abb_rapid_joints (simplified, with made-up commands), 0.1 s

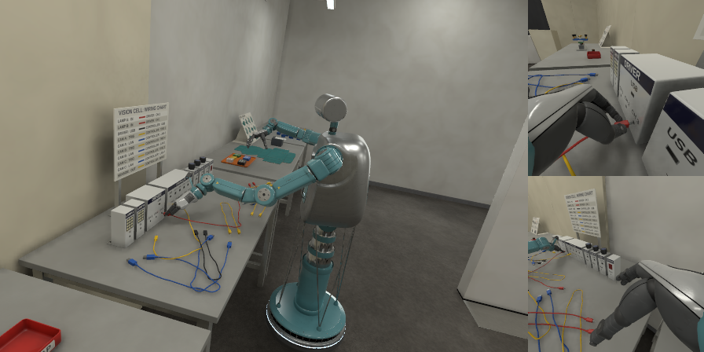R joints 72 68 -53 66 126 -78 -14, 517 -401 233, -23 63 -74, 94 35 0, 96, tips 15 -12 123, 21 106 124, 4 106 125. L joints 53 14 -22 52 -23 -70 126, 707 397 47, 67 7 -74, 10 -100 0, 0, tips 15 -37 123, 16 -57 124, 7 -45 63. Torso joints 298. Base. Camera 100 1561 694, 16 -94 -31, -97 -22 14
T_ROB_R: MoveAbsJ [72.1,68.1,-52.6,65.9,125.7,-77.8,-13.8], v10, fine, tool0;
T_ROB_R: g_MoveTo 96.0;
T_ROB_R: Set_thumb [15.1,-12.1,123.1];
T_ROB_R: Set_index [21.2,105.7,124.2];
T_ROB_R: Set_middle [4.1,106.4,125.3];
T_ROB_L: MoveAbsJ [53.5,14.5,-22.1,52.5,-23.4,-70.1,125.7], v10, fine, tool0;
T_ROB_L: g_MoveTo 0.0;
T_ROB_L: Set_thumb [15.4,-36.8,123.1];
T_ROB_L: Set_index [16.4,-56.8,124.4];
T_ROB_L: Set_middle [6.9,-44.7,62.7];
Set_torso [298.0];
Set_base [0.0,0.0,0.0];

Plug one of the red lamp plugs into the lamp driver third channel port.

T_ROB_R: Set_thumb [15.0,-12.0,123.1];
T_ROB_R: Set_index [21.2,105.6,124.3];
T_ROB_R: Set_middle [4.0,106.3,125.3];
T_ROB_L: MoveAbsJ [54.3,14.2,-22.2,50.7,-23.4,-68.9,125.6], v80, fine, tool0;
T_ROB_L: Set_thumb [19.4,-66.3,108.3];
T_ROB_L: Set_index [22.2,-26.9,107.4];
T_ROB_L: Set_middle [6.9,-44.5,63.3];
Set_base [0.2,0.0,0.0];
